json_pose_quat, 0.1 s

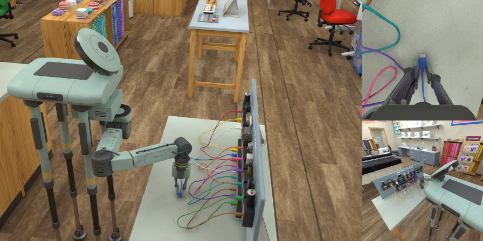R 582 -221 20, 1 -11 -99, -100 -2 -1, 16. Base. Camera 730 -1613 1259, -10 85 -52, 99 13 3
{"arm": {"position": [0.582, -0.221, 0.020], "rotation": [0.037, 0.713, -0.699, 0.041], "gripper": 0.016}, "base": [0.000, 0.000, 0.000]}

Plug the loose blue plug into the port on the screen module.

{"arm": {"position": [0.581, -0.221, 0.042], "rotation": [0.040, 0.715, -0.697, 0.039], "gripper": 0.000}}
